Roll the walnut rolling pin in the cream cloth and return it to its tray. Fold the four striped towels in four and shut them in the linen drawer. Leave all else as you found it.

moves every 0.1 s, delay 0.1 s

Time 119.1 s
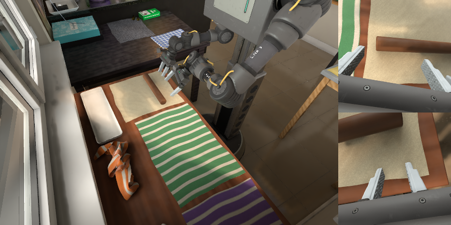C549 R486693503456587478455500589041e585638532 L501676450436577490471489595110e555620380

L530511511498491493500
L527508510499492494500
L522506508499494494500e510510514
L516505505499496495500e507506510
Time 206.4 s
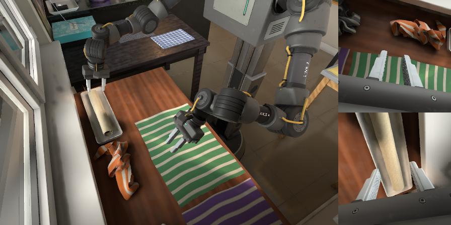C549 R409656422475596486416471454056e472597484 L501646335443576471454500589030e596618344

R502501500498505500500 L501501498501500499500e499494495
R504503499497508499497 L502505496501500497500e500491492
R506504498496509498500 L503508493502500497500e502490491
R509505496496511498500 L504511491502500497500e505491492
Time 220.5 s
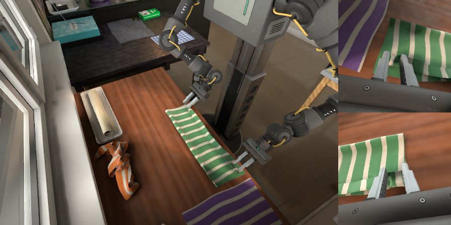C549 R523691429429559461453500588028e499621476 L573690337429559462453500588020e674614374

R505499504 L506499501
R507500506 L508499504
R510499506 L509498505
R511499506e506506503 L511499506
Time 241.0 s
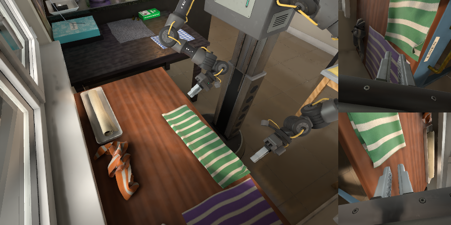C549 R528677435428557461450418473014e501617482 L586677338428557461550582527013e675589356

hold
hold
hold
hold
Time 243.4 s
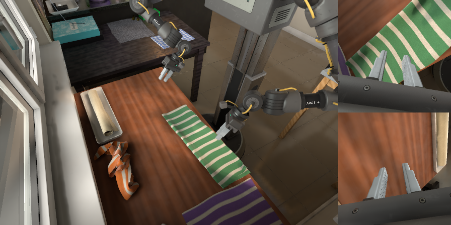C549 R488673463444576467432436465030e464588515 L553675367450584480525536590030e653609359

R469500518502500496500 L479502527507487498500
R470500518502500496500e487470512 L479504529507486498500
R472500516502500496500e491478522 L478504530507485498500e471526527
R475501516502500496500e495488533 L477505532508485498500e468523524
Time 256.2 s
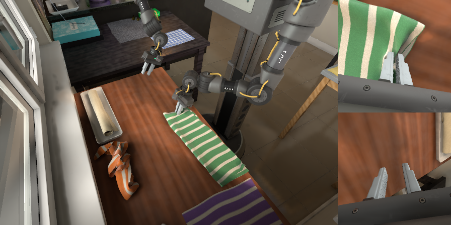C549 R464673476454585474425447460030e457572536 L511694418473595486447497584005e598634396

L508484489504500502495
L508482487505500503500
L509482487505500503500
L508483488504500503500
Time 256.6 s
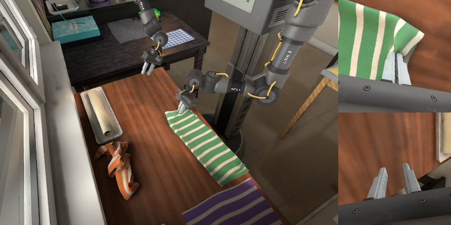C549 R464673477454585474425447460030e457572536 L514689415470595490447492584002e606636398

L506486490504500503500
L504491493503500502500
L503496496
L501499498500500501500
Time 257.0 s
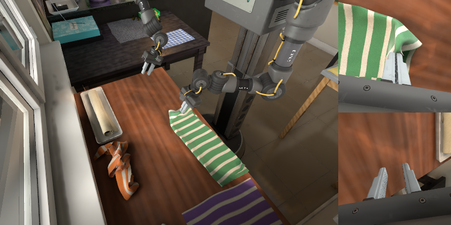C549 R465673477454585474425447460030e457572536 L517682410466594497447484583002e613637407

hold
hold
hold
hold
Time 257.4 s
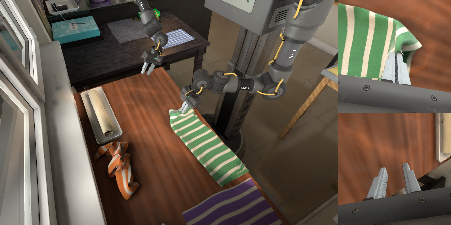C549 R464673476454585474425447460030e457572536 L517682409465594497448484584002e614637407

hold
L498502502499500499500
L497505504498500498500
L495509507497500498500
L494512510497500498500
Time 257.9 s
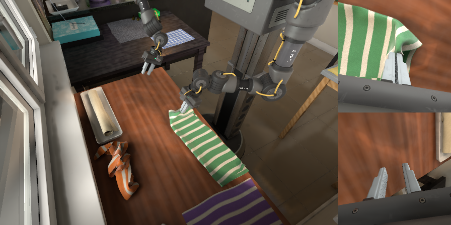C549 R465673477454585474425447460030e457572536 L517683410467594495447486584002e612636404

L492514513496500497500
L493514513496500497500
L493513511496500497500
L494512510497500498500
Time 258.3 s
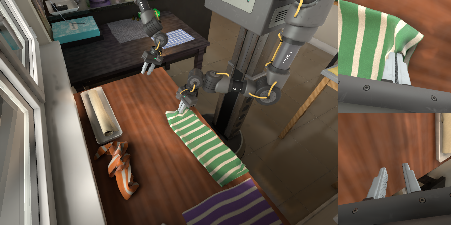C549 R464673477454585474425447460030e457572536 L514688415470595490447492584002e604635397

L494511509497500498500
L496510508
L496508506498500499500
L497507506
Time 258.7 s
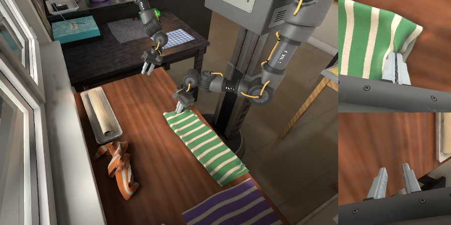C549 R464673477454585474425447460030e457572536 L511693418473595486446497584002e598634396

L497505504499500499500
L498504503499500499500
L499502502
L500501501500500500510
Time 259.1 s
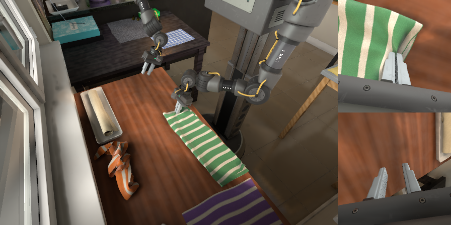C549 R464673477454585474425447460030e457572536 L510695420474595484446499584002e595634397

L500500500500500500507
L500500501
hold
hold
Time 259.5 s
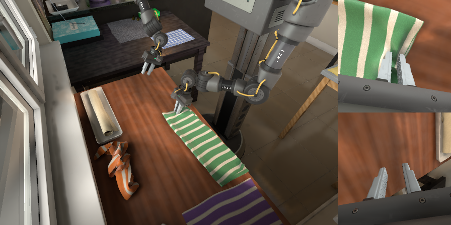C549 R464673477454585474425447460030e457572536 L510696420474595484446500584008e594634397

hold
L500500500500500500510
L499500501
L499500502500500500519
L498500503
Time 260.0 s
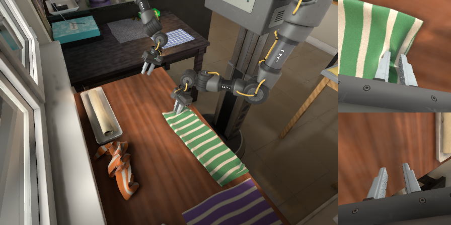C549 R464673477454585474425447460030e457572536 L510696421474595484446500584024e594634398

L498500503500500500509
L497500504
L498501504500500500509
L498500504
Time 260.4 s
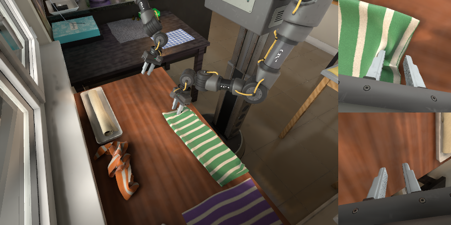C549 R464673477454585474425447460030e457572536 L509696422474595484446500584043e593634398

L498500503500500500505
L498499503
L499498503500500500504
L500496501
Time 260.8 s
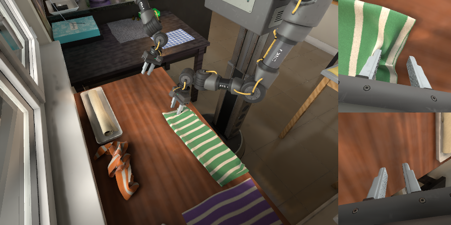C549 R464673477454585474425447460030e457572536 L508696424474595484446500584054e591634399

L501493499500500500504
L503489497
L505486496500500500504
L506484495
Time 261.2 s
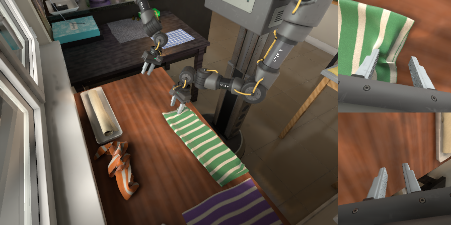C549 R464673477454585474425447460030e457572536 L509692423474595484446500584062e592633398

L506483495500500500504
L505483495
L504485495500500500504
L504488496
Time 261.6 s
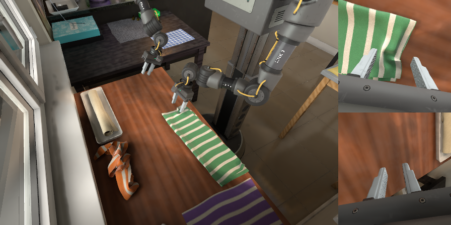C549 R464673477454585474425447460030e457572536 L511686421474595484446500584070e593633394

L503492497
hold
hold
L500500500
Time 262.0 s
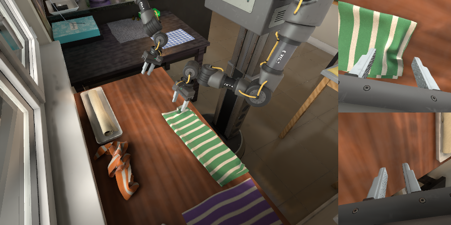C549 R464673477454585474425447460030e457572536 L512683420474595484446500584070e594633393

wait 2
L502500498499503500500
L505499496498506499497
L509499492497509499500
L513499489497510499500
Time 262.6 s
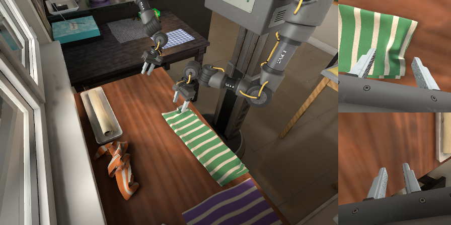C549 R464673477454585474425447460030e457572536 L513683419474595483451502587070e595633392

L518499485496511499500
L520498483496512499500
L523498480496513499500
L526498478496514499497
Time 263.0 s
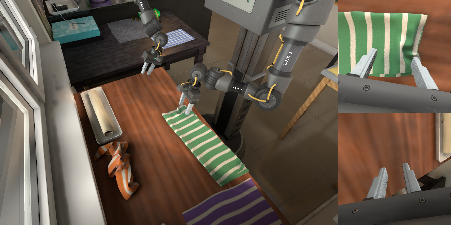C549 R464673477454585474425447460030e457572536 L520682413472595483466507594067e602633386

L528498476495514499500
L531498474495515499500
L531498474495515499500
L532498474495515499497
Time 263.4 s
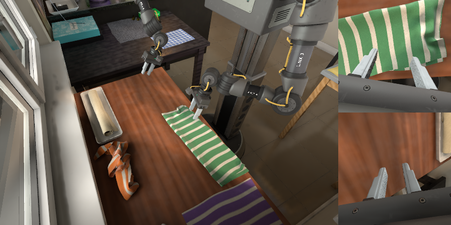C549 R464673477454585474425447460030e457572536 L532681403470594483486513598064e616631379

L532498473495515499500
L533499473495515499500
L532499475495514499500
L531499476495514499497
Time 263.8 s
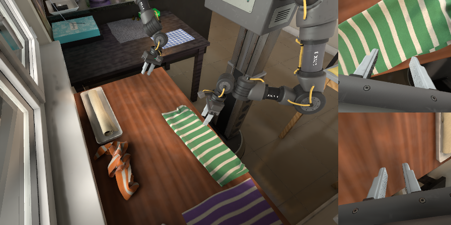C549 R464673476454585474425447460030e457572536 L545681393468593483507520598061e634628378

L532500476495514498500e538486502
L535502475494514498500e534479485
L538504472493514498500e534470469
L541508472493515498497
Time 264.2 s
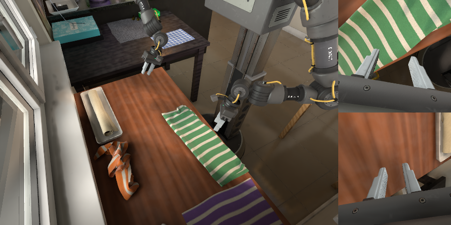C549 R464673477454585473425447460030e457572536 L558681383466593482526527593058e650622378

L543508473494515498500
L546510473494515498500
L545511473493515498500
L543513474493515498497
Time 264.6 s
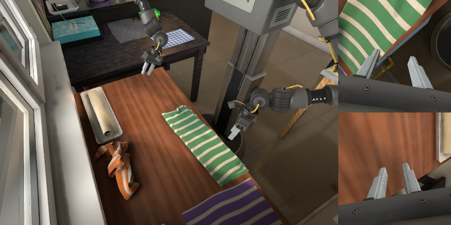C549 R465673476454585474425447460030e457572536 L576685372465592482546534582055e663607366

L539513475494515498500
L535514476494514499500
L529514479494513499500
L524514482494512499500
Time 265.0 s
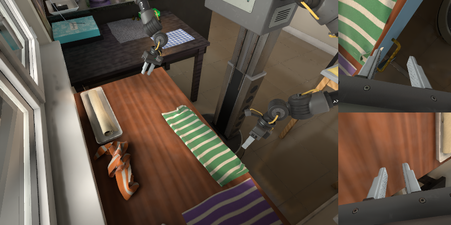C549 R464673476454585474425447460030e457572536 L591690362463591481562539568052e671594360

L517514484495510498500
L514517486497509498497
L511520487497508498497
L510523488497507498500
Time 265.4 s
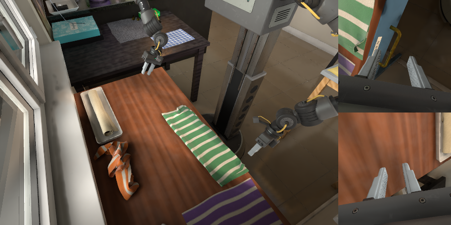C549 R465673477454585474425447460030e457572536 L598696356462591481572542556052e672591358

L509524489497506499500
L508523489498506499500
L508522492498506499500
L506519492498505499500
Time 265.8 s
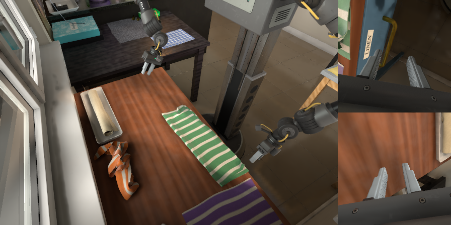C549 R465673477454585474425447460030e457572536 L601706351462591481577542548049e671595359

L505515495498505499500
L503509496498504499500
L502504499
L500501500
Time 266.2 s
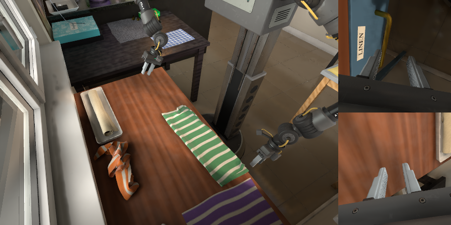C549 R464673476454585474425447460030e457572536 L603711349462591481581542541049e669598360

hold
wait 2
L497502498499500502496
L494504496498500504490
L490507494497500506500
